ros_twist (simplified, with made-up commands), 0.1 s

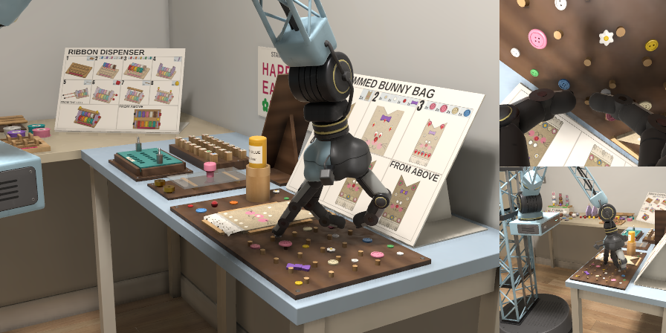R 657 -301 29, 24 -7 -97, -44 88 -17, 14, tips 0 -20 158, 30 125 156, 0 17 160, -30 125 157. Base. Camera -202 -1001 426, 64 72 -26, 75 -66 0

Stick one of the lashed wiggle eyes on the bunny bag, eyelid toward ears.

twist: {linear: {x: 0.016, y: 0.009, z: 0.009}, angular: {x: 0.00, y: 0.00, z: 0.00}}
gripper: {position: 0.014}
thumb: {thumb_x: 0.000, thumb_y: 0.000, thumb_z: 0.000}
index: {index_x: 0.000, index_y: 0.000, index_z: 0.000}
middle: {middle_x: 0.000, middle_y: 0.000, middle_z: 0.000}
ring: {ring_x: 0.000, ring_y: 0.000, ring_z: 0.000}
cmd_vel: {linear: {x: 0.000, y: 0.000}, angular: {z: 0.00}}
